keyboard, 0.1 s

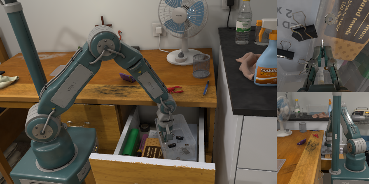R 34 757 822, -8 100 3, -99 -7 -13, 4. Camera 1514, -6 51 86, 99 11 0

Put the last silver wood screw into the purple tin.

> r5 x4
